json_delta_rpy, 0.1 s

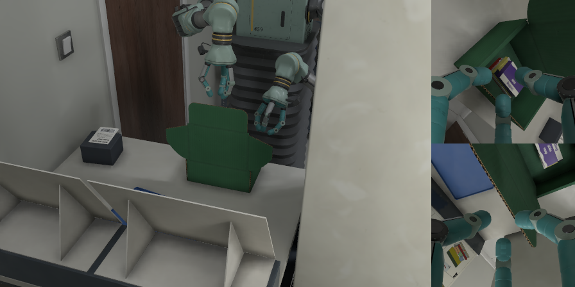R 642 -12 361, 22 1 -97, -52 85 -11, 30, tips 0 -23 146, 19 12 146, -19 12 146. L 493 101 172, 62 -16 -77, 78 6 62, 29, tips 0 23 147, 19 -11 146, -19 -11 146. Base. Camera 1935 469 1051, -79 -30 -54, -35 94 -1

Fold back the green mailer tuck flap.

{"right": {"position": {"x": 1.9, "y": -1.1, "z": -11.5}, "rotation": {"roll": 0.0, "pitch": -0.7, "yaw": 0.0}}, "left": {"grip": 0.21}}
